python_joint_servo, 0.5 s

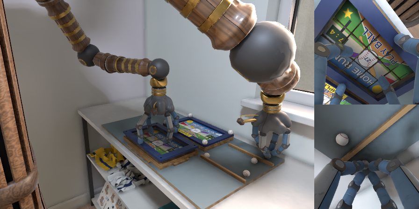R joints 49 52 -94 71 49 -64 25, 770 -324 47, 21 1 -98, 97 9 21, 18, tips 0 -20 179, 19 0 178, 0 18 179, -18 0 179. L joints 40 40 -108 106 37 -91 74, 462 -3 70, 0 0 -100, -100 0 0, 161, tips 0 89 178, 53 0 177, 0 -91 179, -53 0 177. Torso joints 534. Base. Camera -50 -713 488, 55 78 -31, 82 -58 0
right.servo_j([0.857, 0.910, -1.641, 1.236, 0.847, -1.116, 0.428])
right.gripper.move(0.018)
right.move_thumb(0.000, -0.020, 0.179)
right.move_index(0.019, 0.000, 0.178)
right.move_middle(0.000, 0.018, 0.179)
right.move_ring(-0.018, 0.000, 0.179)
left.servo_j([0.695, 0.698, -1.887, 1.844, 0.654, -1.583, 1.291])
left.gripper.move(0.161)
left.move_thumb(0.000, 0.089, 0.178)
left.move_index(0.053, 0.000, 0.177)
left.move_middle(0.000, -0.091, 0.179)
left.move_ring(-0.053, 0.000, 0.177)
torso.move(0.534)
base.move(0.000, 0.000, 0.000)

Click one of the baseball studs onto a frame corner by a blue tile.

right.servo_j([0.847, 0.925, -1.611, 1.257, 0.889, -1.239, 0.504])
right.gripper.move(0.030)
right.move_thumb(0.000, -0.024, 0.179)
right.move_index(0.024, 0.000, 0.179)
right.move_middle(0.000, 0.024, 0.179)
right.move_ring(-0.024, 0.000, 0.179)
left.servo_j([0.695, 0.698, -1.887, 1.846, 0.654, -1.585, 1.292])
left.gripper.move(0.146)
left.move_thumb(0.000, 0.069, 0.180)
left.move_middle(0.000, -0.060, 0.179)
